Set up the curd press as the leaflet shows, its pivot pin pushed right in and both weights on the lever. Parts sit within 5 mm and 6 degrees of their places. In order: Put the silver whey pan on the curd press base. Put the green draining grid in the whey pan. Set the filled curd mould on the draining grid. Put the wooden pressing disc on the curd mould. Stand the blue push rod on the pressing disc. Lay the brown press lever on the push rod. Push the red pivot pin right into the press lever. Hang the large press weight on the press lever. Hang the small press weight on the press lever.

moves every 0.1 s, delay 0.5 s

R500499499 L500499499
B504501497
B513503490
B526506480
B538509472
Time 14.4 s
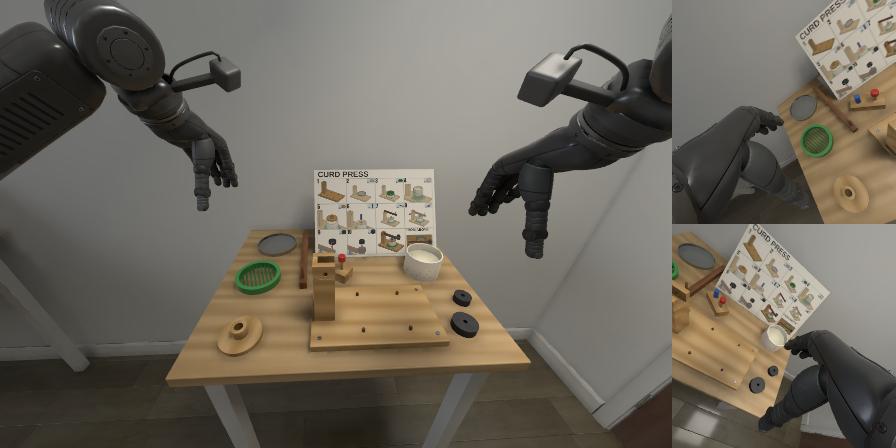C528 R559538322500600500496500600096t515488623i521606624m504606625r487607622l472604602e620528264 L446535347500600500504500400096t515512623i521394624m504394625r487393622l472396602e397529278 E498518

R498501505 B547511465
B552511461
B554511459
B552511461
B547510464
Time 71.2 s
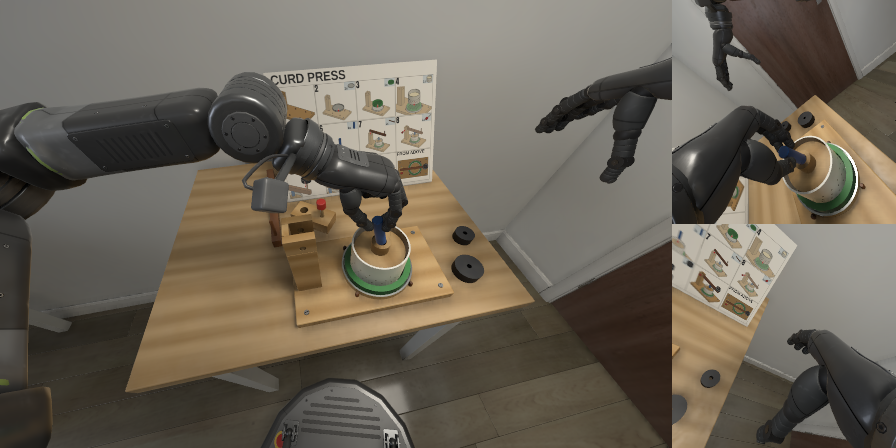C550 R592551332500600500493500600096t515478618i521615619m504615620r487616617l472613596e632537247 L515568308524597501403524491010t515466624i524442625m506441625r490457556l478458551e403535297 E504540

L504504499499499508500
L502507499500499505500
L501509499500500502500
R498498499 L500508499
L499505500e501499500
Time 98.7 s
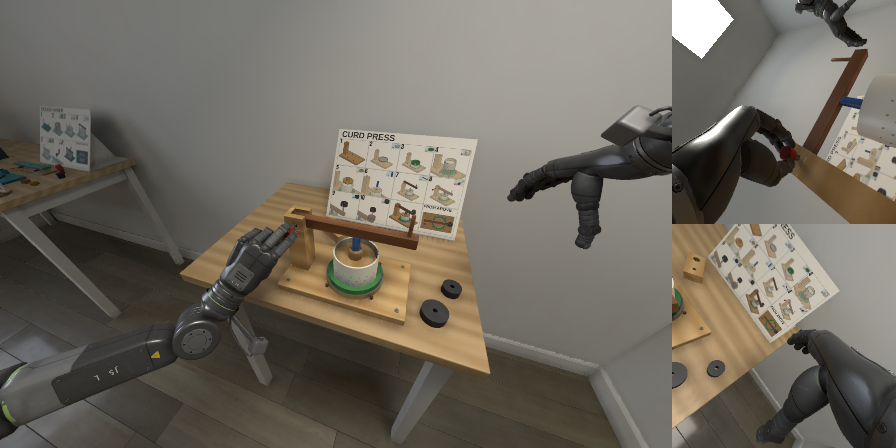C536 R588556332500600500490500600096t515478618i521615619m504615620r487616617l472613596e631541250 L473573342535499594449584520011t513467624i525442625m507439625r490457556l478458551e377585262 E502526

Lt506473489
L501499507t506472488i496516493m500513494
Lt506470487m499514494
Lt506469486i497518492
Lm499514493
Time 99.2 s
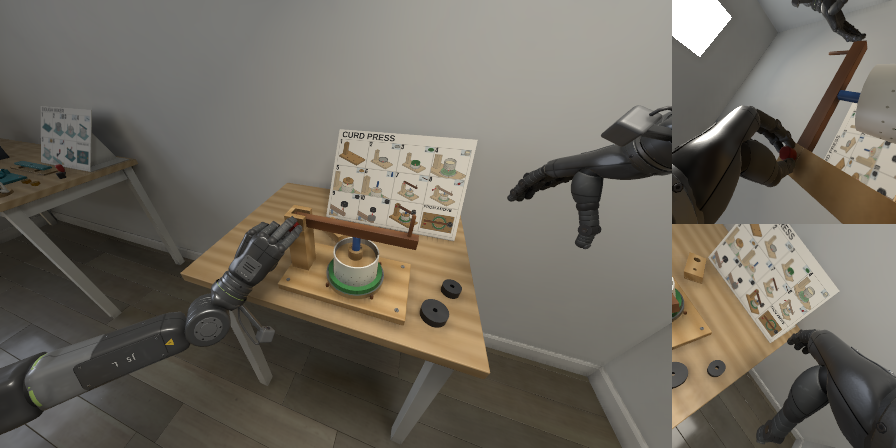C536 R588555332500600500490500600096t515478618i521615619m504615620r487616617l472613596e631541250 L475573347535499594449584520012t513467624i524442625m506439624r490457556l478458551e379586265 E502526

Lt507469486m500515493
Rt500502501i501497502m501499501r500491502l500499501
Rt500505504i502494504m501496503r500458500l501480509
Rt500508504i502492504m502493504r501434479l505445504
Rt500508504i502493503m502492504r503438453l507430476
Ri501496502r504466451l506450455
Rl504481460
Rl500499483
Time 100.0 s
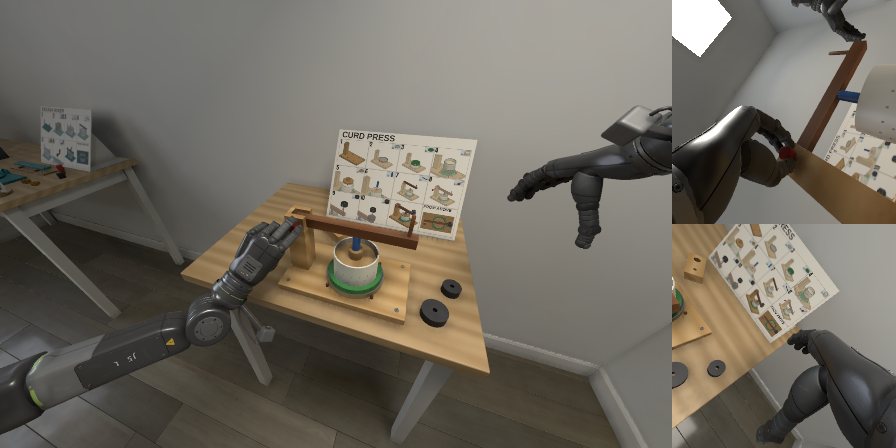C536 R588555332500600500490500600096t515479618i522614620m504615621r487610618l472612597e631541250 L475573347535499594449584520011t513467623i524442625m505439624r490457556l478458551e379586265 E502526

Rr500500497l501500496
R498502501t500505501i500491501m500494500l501500498 L500499505t504483495i498509497m500508497
R494505499500501500500t500511501i500486501m500488500l501500498 L499499501500500499500t500501500i500501500m500501500e500497501
R487512497500502500500t500511501i500486500m500488500 L499499500i500499500m500499500
R478520494500504500500t500506500i500495500m500494500 L500499500500500499500t500501500i500499500m500498500
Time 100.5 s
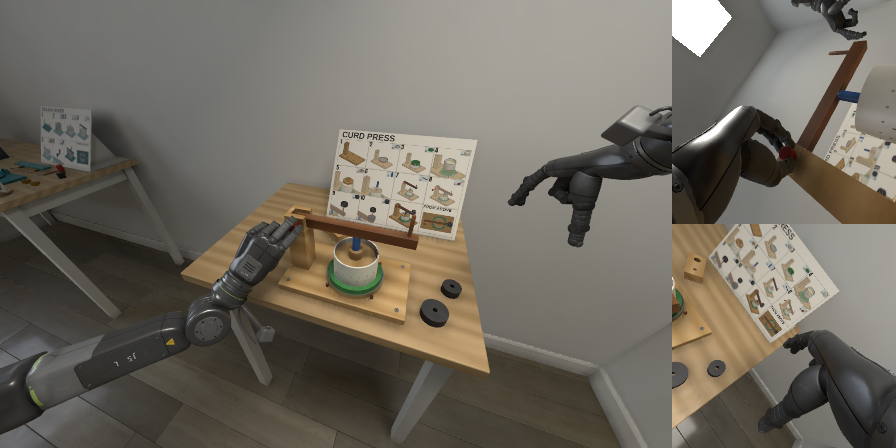C536 R588555332500600500490500600096t515488623i524606624m506607625r490540568l478539563e631541250 L475573347535499594449584520011t513467623i524442625m505439624r490457556l478458551e379586265 E502526

R470528492500505500500t500506500i500498500m500495500 Lt500501500i499498500m500498500
R464533489500505500500i500497500m500498500 Lt500502500i500498500m500497500
R463537488500506500500t500513501i500493500m500494500r500501498l500500498 L498498497t501508500i500489499m500491500r500502503l501502502
R463540489500506500500t500503500i500499500m500499500r500500499l500500499 L498498494t501511500i499485499m501489500r500503504l501502503
R465542490500506500500t500499500i500502500m500499500 L496499489t501508500i499489500m501493500r500503504l500502505
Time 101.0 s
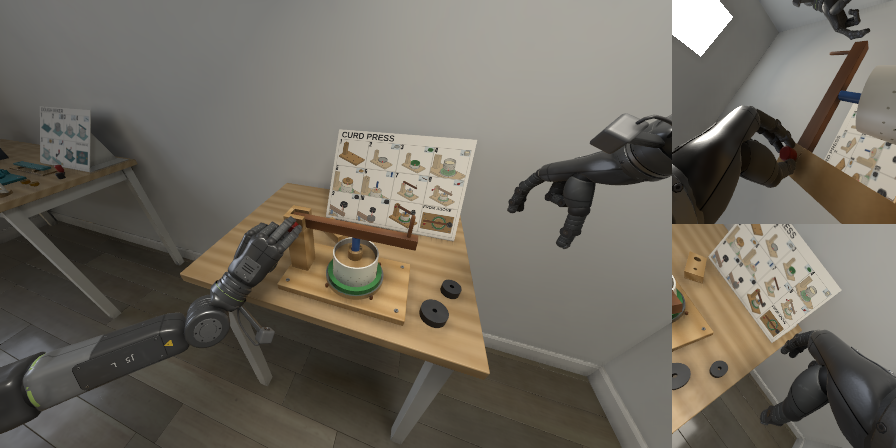C536 R584559331500600500492500600080t515498624i524591625m506595625r490540566l479539560e631542250 L474574346535498594450584520015t513469624i525441625m505438625r490457556l478458551e379585264 E502526

R466543490500505500500r500500501l500500501e491504521 L494499483r500501505l500501504
R469540490500505500500e490504522 L489497481500500501500r500500504
R473536491500504500500e489506522 L483492483i500501500r500499503l501500502
R480528494500503500500e491506518 L475487489r500500502l501500502
R487519496500502501500 L468483498r500500502
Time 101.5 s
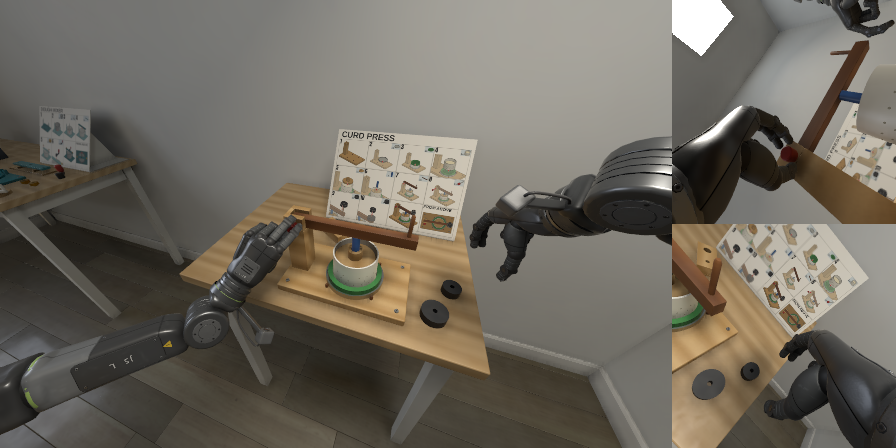C536 R566579326500600500503500600067t515507625i524588625m506590625r490540565l479539559e629545257 L474573344535498594450584520035t514478624i524428625m506428625r490460559l479460554e378585263 E502526

R493510497 L462482505r500500502l500500502
R497503498 L457481510
L454484511
L453487512
L455492512
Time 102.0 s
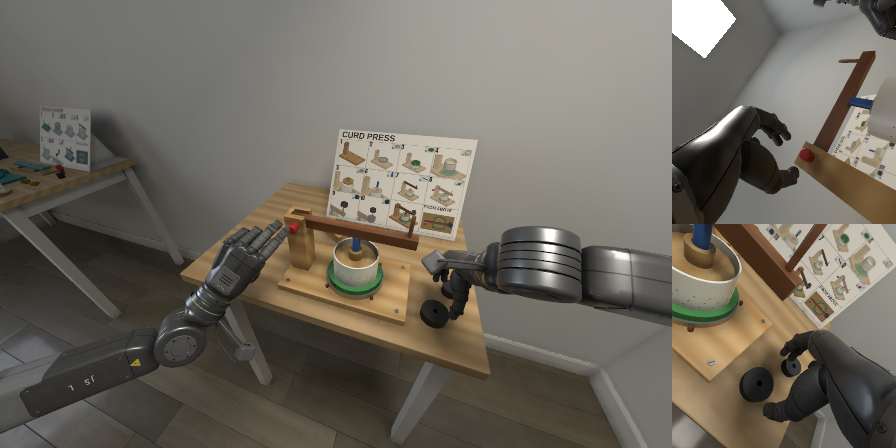C536 R553598322501600500510500600072t515504624i524590625m506591625r490540566l479539560e623548266 L465570337535499594450584520039t514480624i524427625m506427625r490460564l479461558e370577253 E502526

L460496511
L469498508
L479500505
L489500502
hold
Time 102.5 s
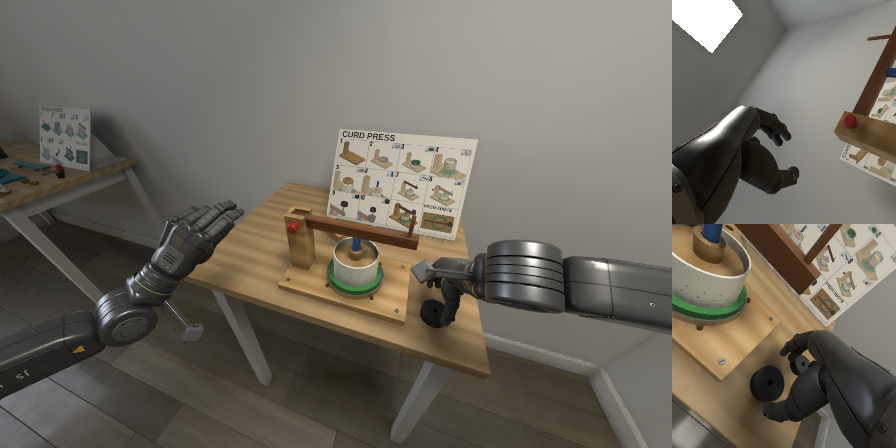C536 R551599321500600500510500599072t515504624i524590625m506591625r490540566l479539560e623548267 L442562343535499594450584520039t514480624i524427625m506427625r490460566l478461560e365567242 E502526

hold
R501499499
hold
hold
hold
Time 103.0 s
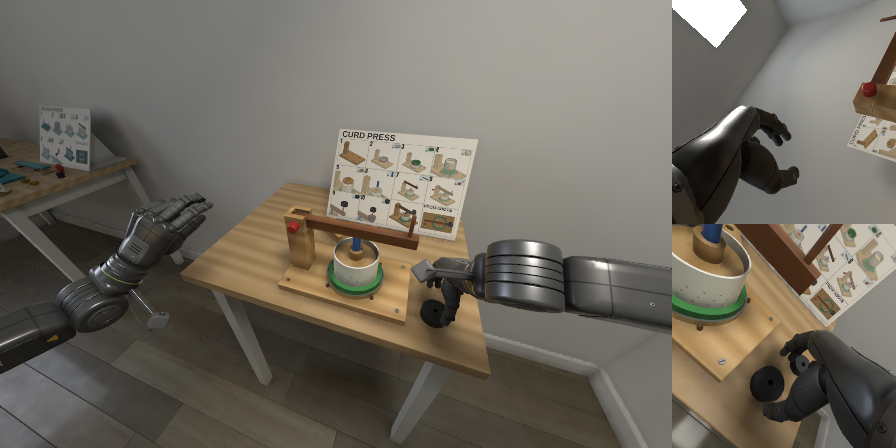C536 R551599321500600500510500599072t515504624i524590625m506591625r490540566l479539560e623548267 L430562346536499593450584520039t514480624i524427625m506427625r490460566l478461560e365565240 E502526

R501499499 L501498499
L502498499
hold
R501499499
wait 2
R501502498500501499500
R500505497
R500511497
R500515497t500502500i500496500m500497500
R501516498t500505500i500494500m500495500
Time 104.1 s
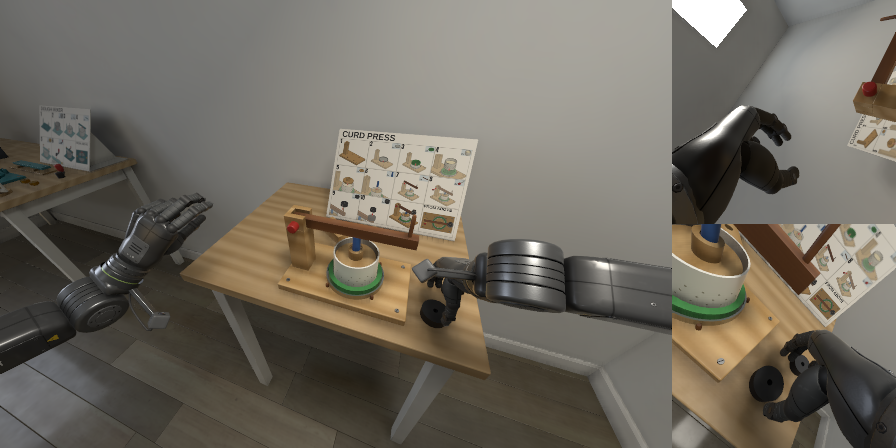C536 R552599321500600500510500599072t515504624i524590625m506591625r490540566l479539560e623548267 L430562346535499594450584520039t514480624i524427625m506427625r490460566l478461560e364565240 E502526

R501514499i500494500m500495500
R501510499t500504500i500494500m500495500
R501505499t500504500i500495500m500495500
R500501499t500504500i500495500m500495500
Rt500504500i500495500m500495500
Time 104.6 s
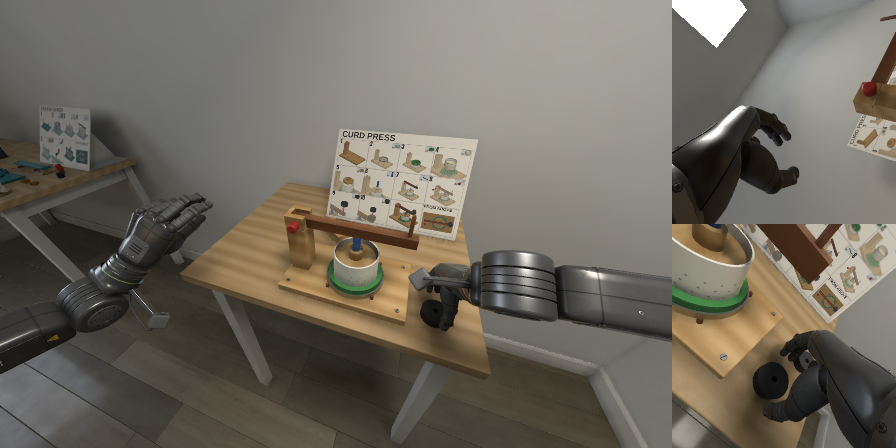C536 R552605320501600500511500599069t515504624i524588625m506589625r490540566l479539560e623551268 L430562346535499594450584520039t514480624i524427625m506427625r490460566l478461560e365565240 E502526

Rt500504500i500499500m500495500 L501499499
Rt500504500i500501500m500495500
Rt500499500i500501500m500495500
Rt500504500i500497500m500498500
Rt500512499i499493500m500495499r500500497l500500498
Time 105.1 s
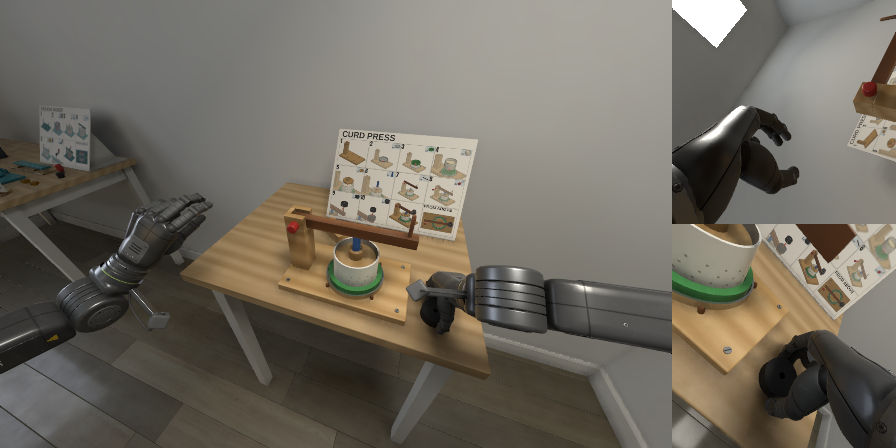C536 R552609321501600500511500599055t515511624i524580625m506581625r490540566l479539560e623552268 L430562346535499594450584520039t514480624i524427625m506427625r490460566l478461560e364565240 E502526

R501498499t501521497i499490499m500492498l501500497
R501495499t501521497i499491499r500500497
R500487500t501522496i499489498m500489497r500500497l501501497
R498476501i499488498r500500497
R496465503l500500498
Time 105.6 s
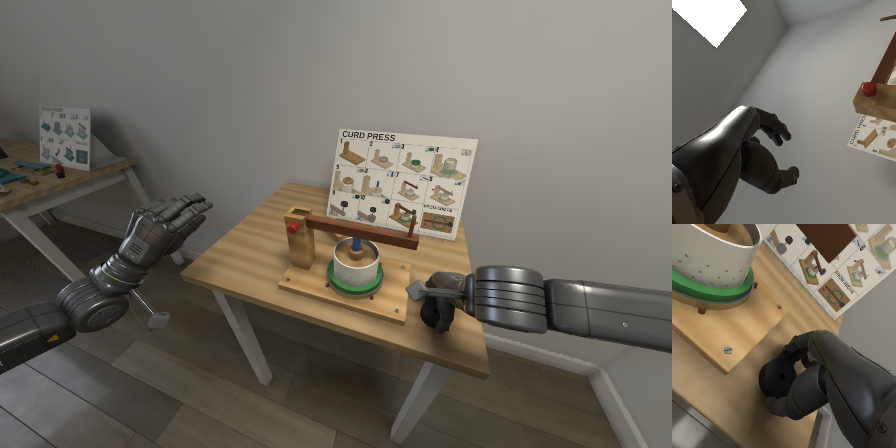C536 R552609320501600500511500599052t515511625i524580625m506578626r490540566l479539560e623552268 L430562346535499594450584520039t514480624i524427625m506427625r490460566l478461560e365565240 E502526

R495455504r500500497l500500498
R494450505e493475504
R494448506r500501497l500501498
R494448506
R493448506
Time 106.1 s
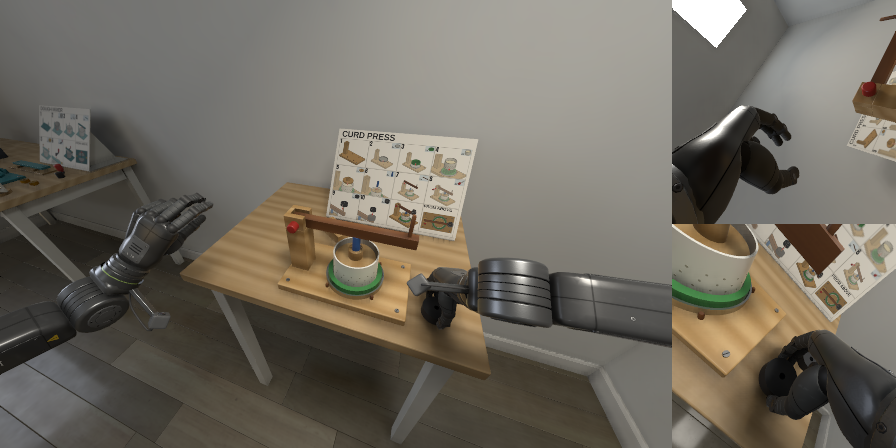C536 R551603321501600500511500599049t515514624i524578625m506577625r490540561l479540555e622549268 L430562346535499594450584520039t514480624i524427625m506427625r490460566l478461560e364565240 E502526

R493449506r499501499l500501498
R492448506
R490452509
R487458513r500501499e479476510
R484469516500501500500
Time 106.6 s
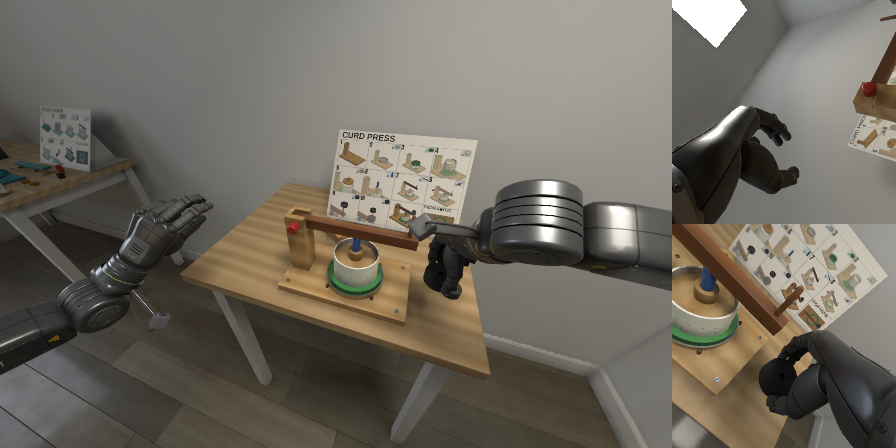C536 R548578324501600500511500599048t515514624i524578625m506577625r490541558l479541553e618537271 L430563346535499594450584520039t514480624i524427625m506427625r490460566l478461560e365565240 E502526

R481481519
R482491518
R488498513
R494500506
hold
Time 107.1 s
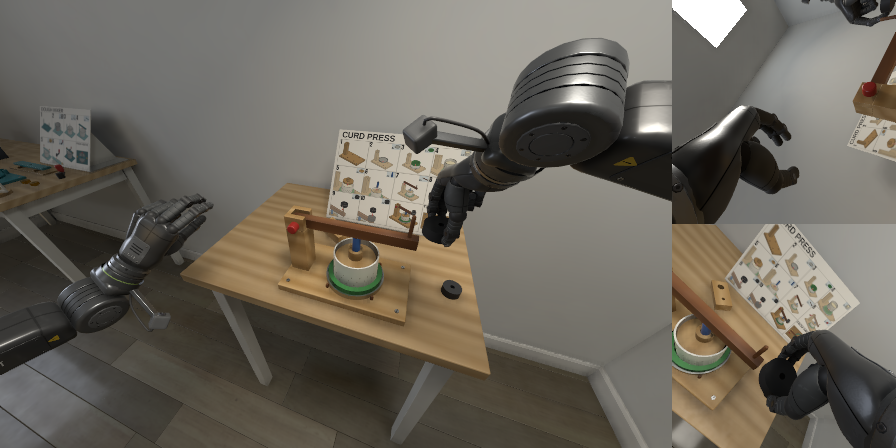C536 R542554330501600499511500599048t515514624i524578625m506577625r490542556l478542551e608525275 L430562346535499594450584520039t514480624i524427625m506427625r490460566l478461560e365565240 E502526

R500498499
hold
hold
hold
R502499499501500501500
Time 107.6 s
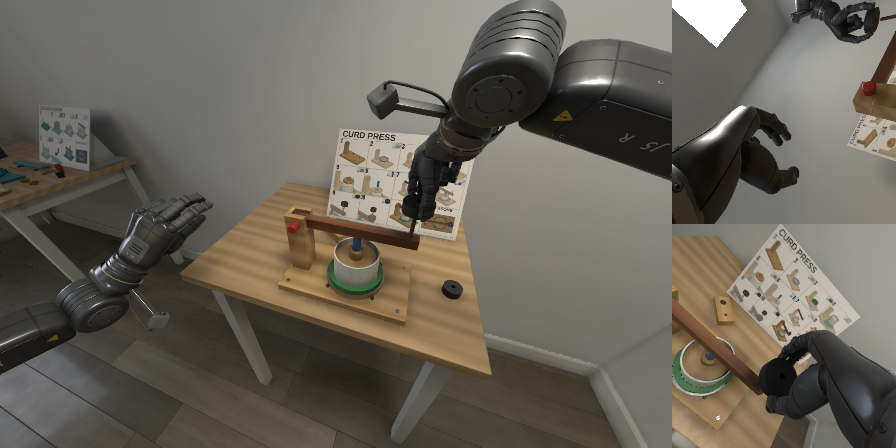C536 R535551336501600499512501599048t515514624i524578625m506577625r490542556l478542551e602524280 L430562346535499594450584520039t514480624i524427625m506427625r490460566l478461560e365565240 E502526

R502501499
R502504498
R502507498500500501500
R502508499
R501505499
R500503499
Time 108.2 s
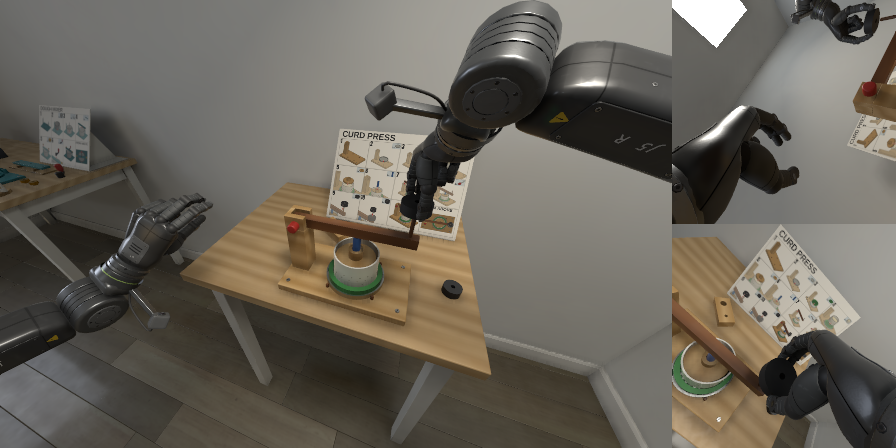C536 R535551337500600500512500599048t515514624i524578625m506577625r490542556l478542551e602524280 L430562346535499594450584520039t514480624i524427625m506427625r490460566l478461560e365565240 E502526

hold
hold
Rt502521496r500501500
hold
hold
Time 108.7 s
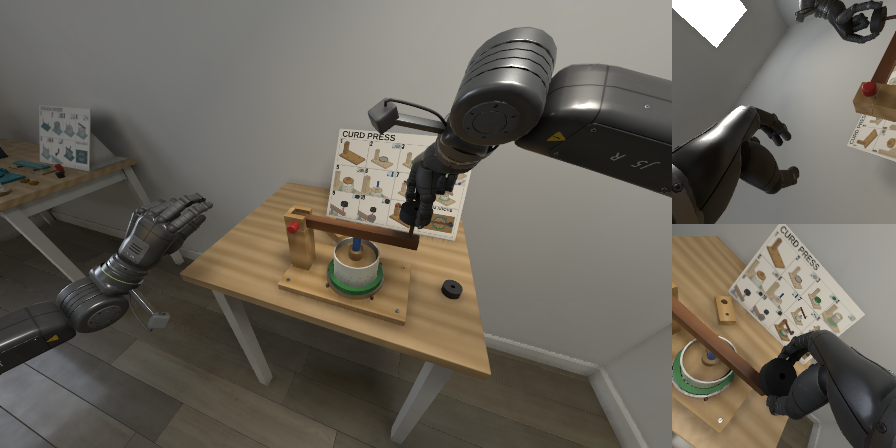C536 R535555337499600500512500599048t515514624i524578625m506577625r490542556l478542551e603526280 L430562346535499594450584520039t514480624i524427625m506427625r490460566l478461560e365565240 E502526

R501501498
R501505498
R502512499
R502517499
R501518498499500500500
R501515498
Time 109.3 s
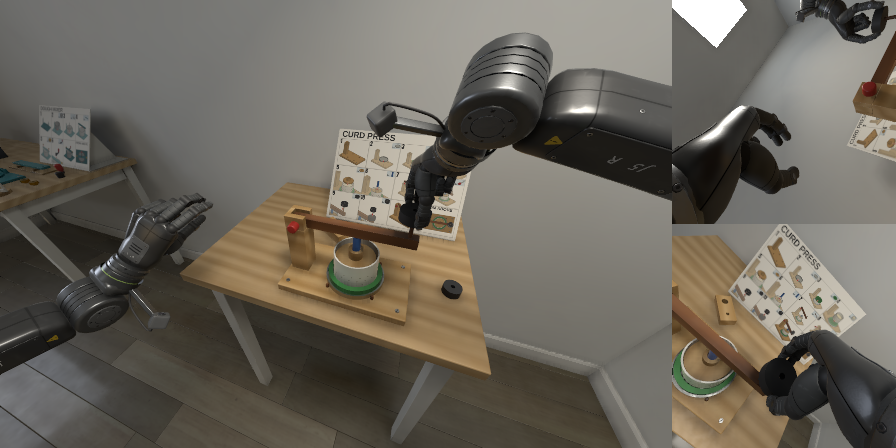C536 R535556337499600500512500599048t515514624i524578625m506577625r490543556l478542551e604526280 L430562346535499594450584520039t514480624i524427625m506427625r490460566l478461560e365565240 E502526

R501509498
R501504499
R501500499
hold
hold
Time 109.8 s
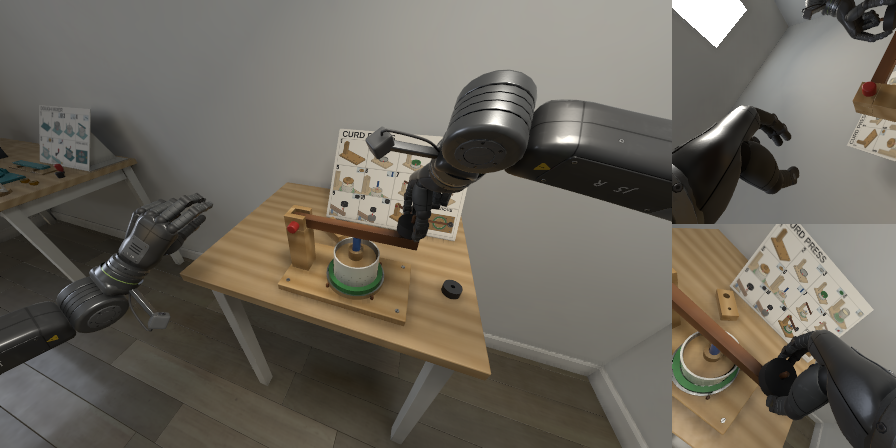C536 R535564336499600499512501599048t515514624i524578625m506577625r490543556l478542551e605530281 L430562346535499594450584520039t514480624i524427625m506427625r490460566l478461560e365565240 E502526

R501499499500499500500t501515498i499492499m500492498
Rt500504500i500498500m500498500
R501499499500499500500t500499500i500501500m500501500
Rt500499500i500502500m500502500
Rt500499500i500502500m500502500
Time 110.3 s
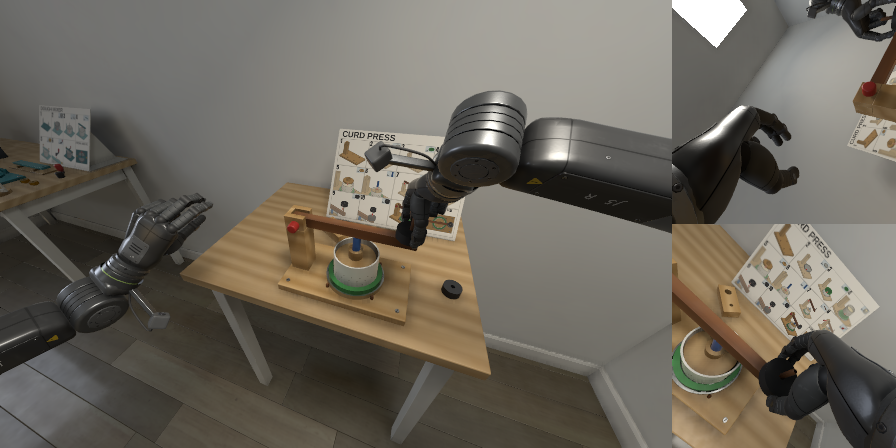C536 R535566336499600499512501599048t515514624i524578625m506577625r490543556l478542551e605531281 L430562346535499594450584520039t514480624i524427625m506427625r490460566l478461560e365565240 E502526

Rt500498500i500502500m500502500
R501496499t500494500i500506500m500506500r500499502l500499501
R501492499t500491500i500510500m500511500r500498503l500498504
R501484499t500493500r500497505l500499503
R501478498r500499506l501499505
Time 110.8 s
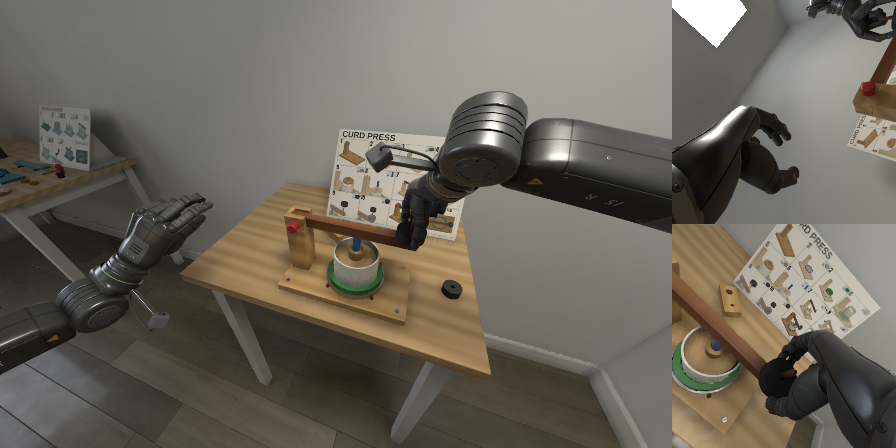C536 R535566336499600499511501599053t515511624i524580625m506579626r490543556l478542551e605531281 L430562346535499594450584520039t514480624i524427625m506427625r490460566l478461560e365565240 E502526

R502473498t500499500r500499505
R504474499500501500500t500503500i500498500m500497500r500500505l501499505
R509485499t500505500i500495500m500495500
R514498499
R522516499t500504500i500495500m500496500
R528529498i500499500m500499500e523516486
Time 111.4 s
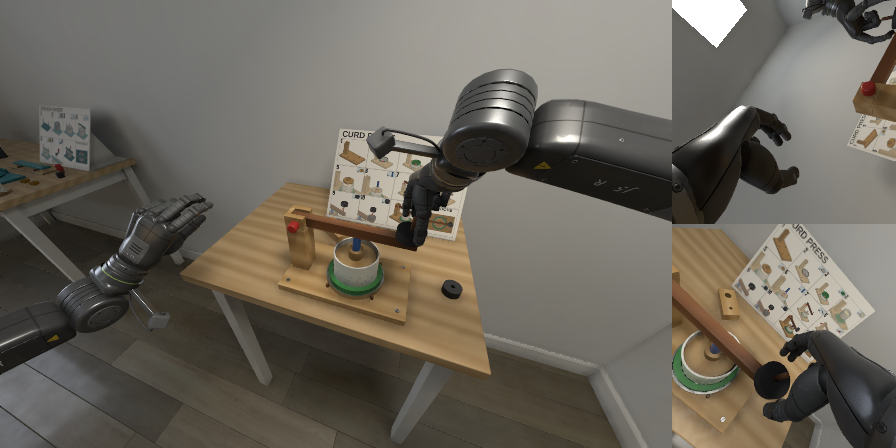C536 R535560336499600499511501599072t515503624i524590625m506590626r490540562l478540556e604528280 L430562346535499594450584520039t514480624i524427625m506427625r490460566l478461560e365565240 E502526

R530537498t500509500i499496500m500495499r500500498l500500499
R530540498t500501500i500499500m500499500r500500499l500500501
R529542499501500499500t500508500i499495500m500495500r500500499l500500499
R528543499t500497500i500501500m500501500r500500501l500500501
R527542498t500498500i500501500
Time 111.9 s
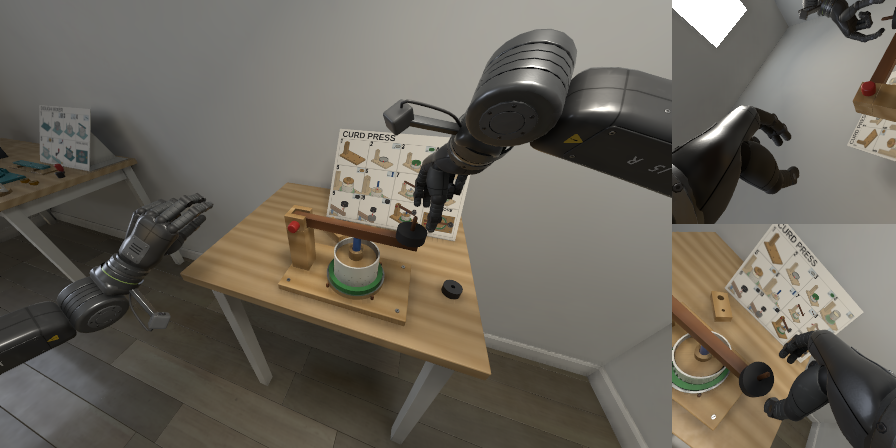C536 R542559336499600499512501599062t515508624i524584625m506585626r490540566l479539559e611530276 L430562346535499594450584520039t514480624i524427625m506427625r490460566l478461560e365565240 E502526

R526542498
R524539498500499500500
R519533499
R514524499
R509515499
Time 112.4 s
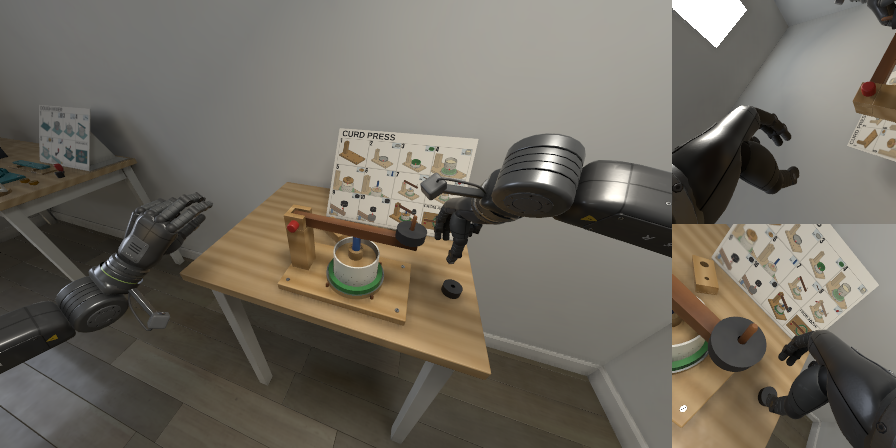C536 R556578336500600500512500599052t515514625i523581626m506581625r490540565l479539559e620540270 L430562346535499594450584520039t514480624i524427625m506427625r490460566l478461560e364565240 E502526

R504506499
hold
hold
hold
hold
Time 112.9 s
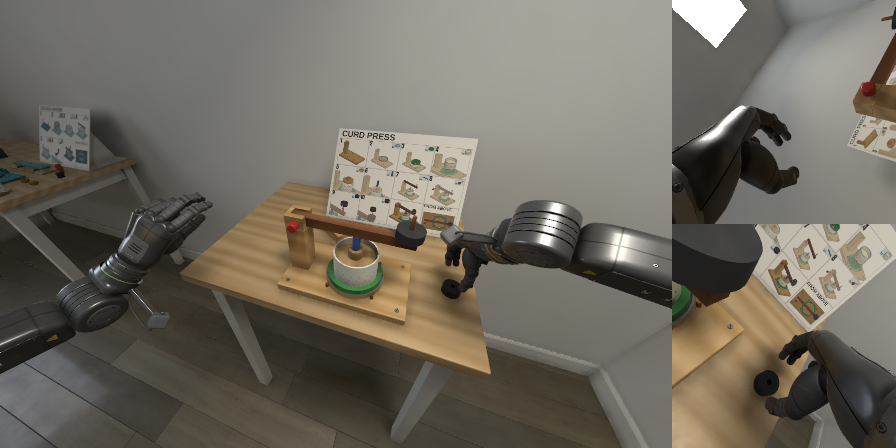C536 R567598336500600500511500599057t515511625i524583625m506583625r490540566l478539560e627551261 L430562346535499594450584520039t514480624i524427625m506427625r490460566l478461560e364565240 E502526

R500502500e499497501
R499505500
R499510500500501500500
R499516499t500503500i500497500m500497500
R500517499t500505500i500495500m500495500
R500515499
R500509499t500504500i500495500m500495500
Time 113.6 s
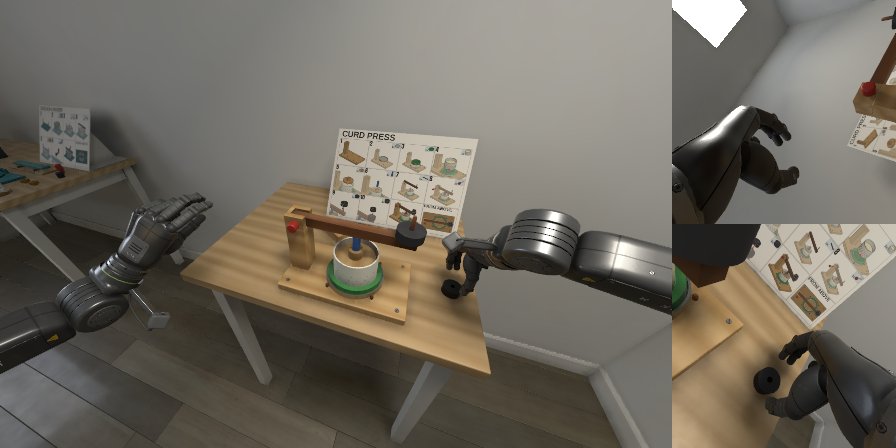C536 R567600336500600500511500599057t515511625i524583625m506583625r490540566l478539560e627550262 L430562346535499594450584520039t514480624i524427625m506427625r490460566l478461560e364565240 E502526

R500505499t500504500i500495500m500495500
Rt500504500i500495500m500495500
Rt500504500i500495500m500495500
Rt500504500i500495500m500495500
Rt500504500i500499500m500495500
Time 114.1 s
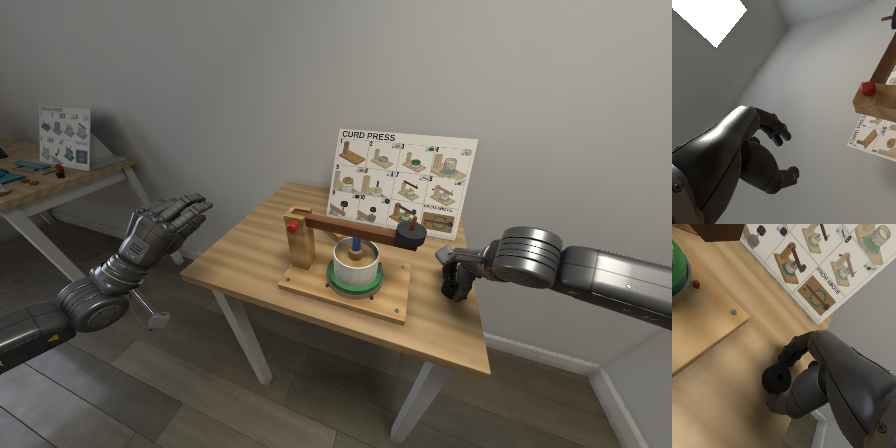C536 R567608336500600500512500599048t515515625i524578626m506578625r490540566l478539560e626553262 L430562346535499594450584520039t514480624i524427625m506427625r490460566l478461560e364565240 E502526

Rt499500500m500495500
Rt500506499i500496499m500498499l500500499
Rt501513497i499493498m500496498r500500497l501500497
R500498499t501510498i500495499m500498499
R500495500t501510498m500497499r500500497
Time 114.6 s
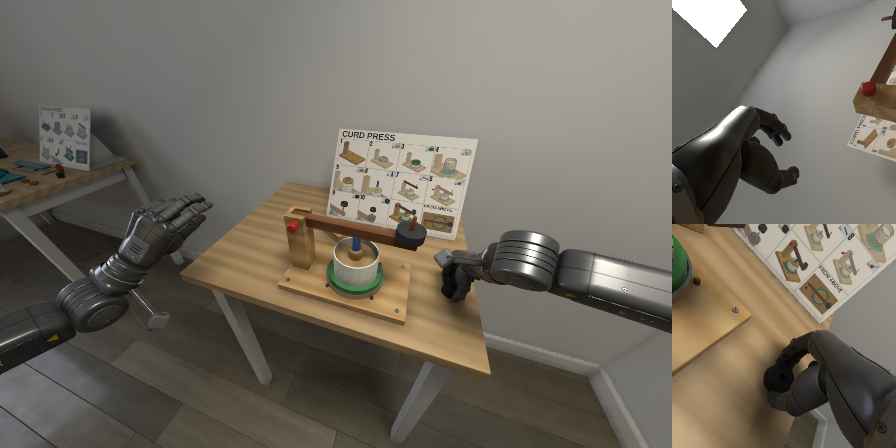C536 R567609336500600500512500599037t515519625i524572626m506571625r490540566l478539560e626553263 L430562346535499594450584520039t514480624i524427625m506427625r490460566l478461560e364565240 E502526

R498486500t501511498i499494499m500495499r500500497l501500497
R496476500t501513498i499493499m500494498
R492466499t501514497i499492499r500500497
R488458499t501516496i499491498m500493497r500500497l500500498
R486452500t501517496l500500498
R485449500r500501497l500501498e489476511
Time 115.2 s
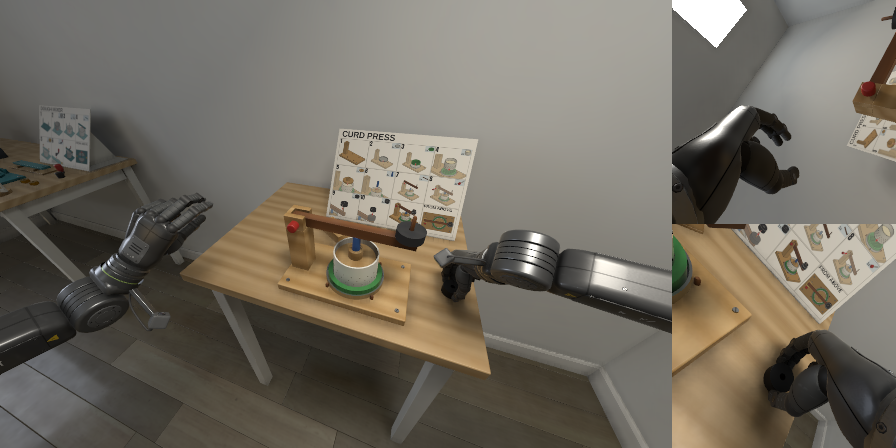C536 R567608336500600499512501599035t515521624i524572625m506571625r490540563l479539557e626553263 L430562346535499594450584520039t514480624i524427625m506427625r490460566l478461560e364565240 E502526

R484449500l500501498e488475511
R484449500e486475512
R483451499
R482450499m500493498r499501499l500501499
R478453500
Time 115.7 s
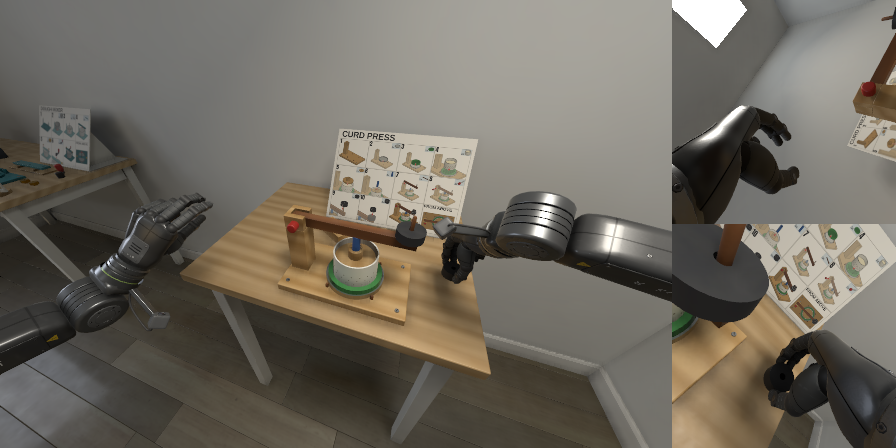C536 R561588337500600500512500599034t515521624i524571625m506571625r490540559l479539553e623544267 L430562346535499594450584520039t514480624i524427625m506427625r490460566l478461560e364565240 E502526

R473459500
R469468499r500502499l500501500
R467478499500501501500
R472489500
R481495500
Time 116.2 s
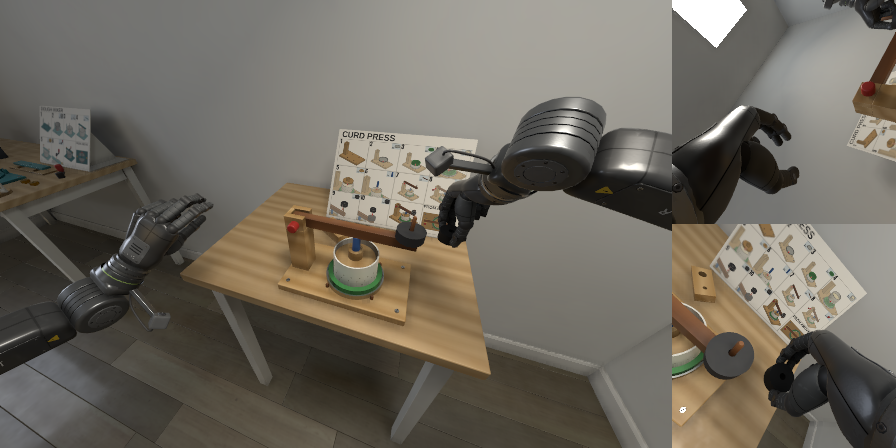C536 R552563337500600500512500599034t515521624i524571625m506571625r490541557l479541551e614532273 L430562346535499594450584520039t514480624i524427625m506427625r490460566l478461560e364565240 E502526

R490499499
hold
hold
hold
hold
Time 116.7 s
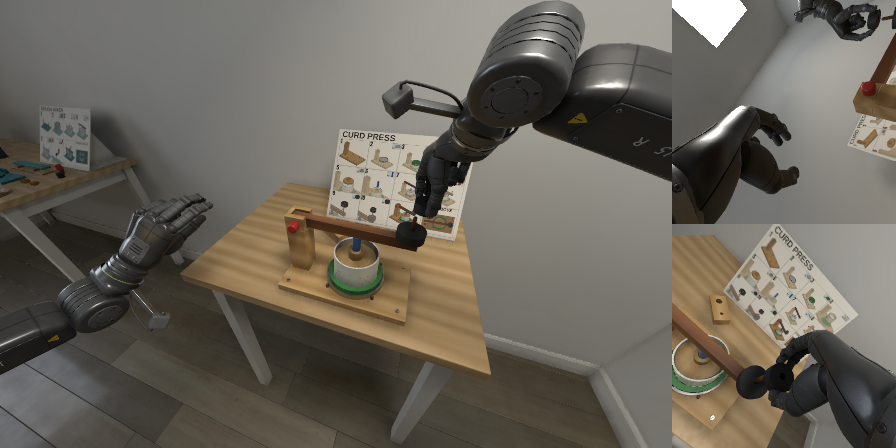C536 R537551337500600499512501599034t515521624i524571625m506571625r490543556l478542551e603525280 L430562346535499594450584520039t514480624i524427625m506427625r490460566l478461560e365565240 E502526

R501499499500500501500
R502500498
R503503498500500502500
R502505498e506503497
R502507498e504502498
R501508498e502501499
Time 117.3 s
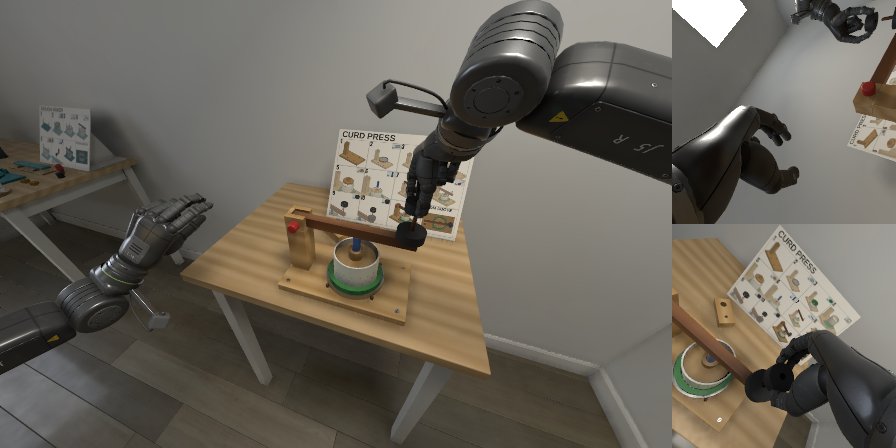C536 R535551337499600499512501599034t515521624i524571625m506571625r490543556l478542551e602525281 L430562346535499594450584520039t514480624i524427625m506427625r490460566l478461560e365565240 E502526

R501506499e502503500
R501504499
hold
hold
R501499498
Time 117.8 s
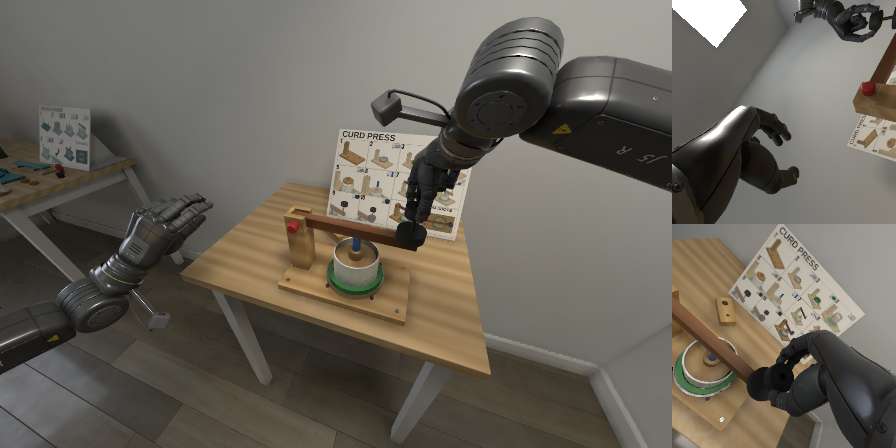C536 R535555337498600499512501599034t515521624i524571625m506571625r490543556l478542551e604526280 L430562346535499594450584520039t514480624i524427625m506427625r490460566l478461560e365565240 E502526

hold
hold
R501500499t502516496i498491498
R500503499
R500507499
R500509499501500500500
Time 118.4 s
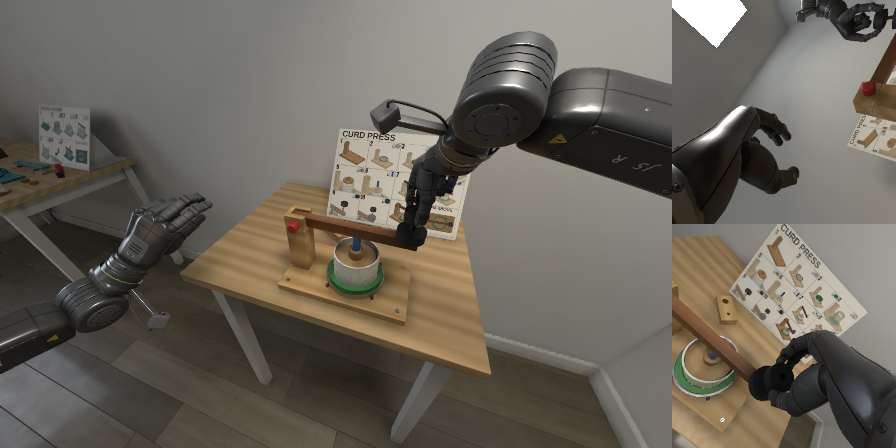C536 R535556336498600499512501599034t515521624i524571625m506571625r490543556l478542551e604526280 L430562346535499594450584520039t514480624i524427625m506427625r490460566l478461560e365565240 E502526

R500509499
R500508499
R501504499
R501501499
hold
